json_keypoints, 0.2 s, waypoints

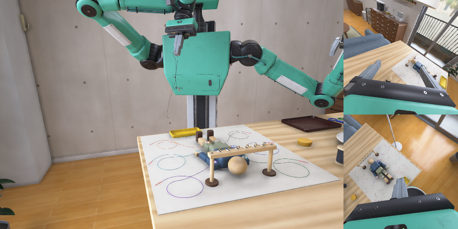R 404 -19 327, 48 -8 -87, -17 -99 0, 0. L 452 520 299, 80 -45 -40, -45 -89 12, 110. Base. Camera 1202 180 320, -93 -27 -27, -27 96 -4
{"right": {"points": [346.1, -9.5, 431.5, 405.5, -9.5, 326.7, 402.1, -29.2, 326.7]}, "left": {"points": [356.3, 573.9, 346.8, 423.1, 461.9, 306.6, 481.0, 577.3, 291.5]}, "base": [0.0, 0.0, 0.000]}

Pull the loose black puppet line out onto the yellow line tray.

{"right": {"points": [346.3, -13.4, 431.5, 405.5, -13.7, 326.7, 402.0, -33.4, 326.7]}, "left": {"points": [356.8, 573.8, 346.7, 423.7, 461.9, 306.4, 481.5, 577.3, 291.3]}, "base": [0.2, 0.0, 0.000]}
